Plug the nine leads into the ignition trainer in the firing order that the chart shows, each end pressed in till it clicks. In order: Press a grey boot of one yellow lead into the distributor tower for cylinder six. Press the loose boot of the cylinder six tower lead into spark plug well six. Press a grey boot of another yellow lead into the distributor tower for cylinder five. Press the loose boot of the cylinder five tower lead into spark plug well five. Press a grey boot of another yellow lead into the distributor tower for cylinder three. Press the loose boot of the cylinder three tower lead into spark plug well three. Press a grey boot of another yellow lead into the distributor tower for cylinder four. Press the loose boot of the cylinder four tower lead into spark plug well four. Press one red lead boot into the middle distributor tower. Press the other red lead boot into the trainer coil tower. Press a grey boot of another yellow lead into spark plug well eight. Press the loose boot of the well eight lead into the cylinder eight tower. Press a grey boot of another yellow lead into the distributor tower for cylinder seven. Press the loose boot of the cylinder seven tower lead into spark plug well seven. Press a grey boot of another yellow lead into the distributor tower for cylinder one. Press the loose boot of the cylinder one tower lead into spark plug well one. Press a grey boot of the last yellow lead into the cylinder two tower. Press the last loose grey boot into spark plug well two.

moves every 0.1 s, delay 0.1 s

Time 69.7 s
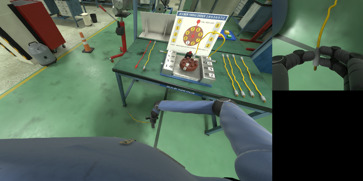C553 R547770336504600498502502600008t500483659i515512661m485513661e631623309 E520553

R499477500e500479500
R500480500e500481499
R500480500t500515490m500488493e501480499
R499479499e501480499
R499477499t500516490i500487492m500487493e501479500
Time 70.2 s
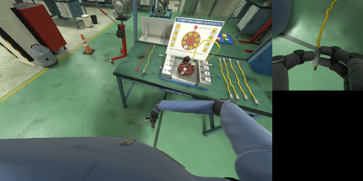C553 R547770336504600498502502600007t500483659i515512661m485513660e631624309 E520553

R499479500e500480500
R500479500e501480499
R500479499t500517489i500485491m500486492e501480499
R499478500e501480499
R499478500t500518488m500485492e500479500
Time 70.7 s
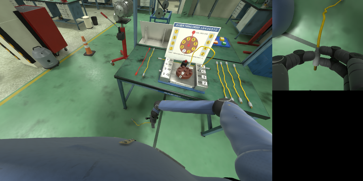C553 R547769336504600498502502600007t500483659i515512661m485513660e631624309 E520553

R500479500e500480500
R500479500e501480499
R499478499t500519487i500484490m500484491e501480499
R499478499e501480499
R499479500e501480499
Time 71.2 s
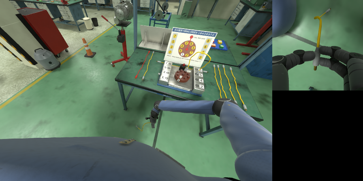C553 R547769335504600498502502600007t500483659i515512661m485513660e631624309 E520553

R500479500e500480500
R499479500e501480500
R499479500e501481499
R499480500e501481499
R500480500e501480499
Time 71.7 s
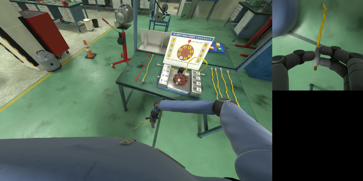C553 R547769336504600498502502600007t500483659i515512661m485513660e631623309 E520553

R500480499e500480499
R499478499e501479499
R499477500e501479500
R499478500e501479500
R499479500e501480499
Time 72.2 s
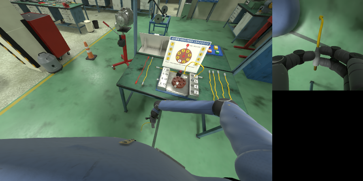C553 R547769336504600498502502600007t500483659i515512661m485513660e631624309 E520553

R499479500e501480499
R500479499e501479499
R499478499e501478499
R499476500e501477500
R499477500e501478500
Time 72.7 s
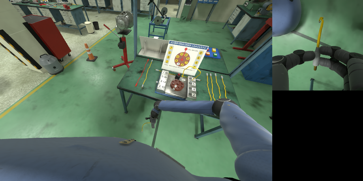C553 R547770335504600498502502600007t500483659i515512661m485513660e630624309 E520553

R499477500e502479499
R499478499e501480499
R500479499e501480499
R499480500e501480499
R499481500e500481499
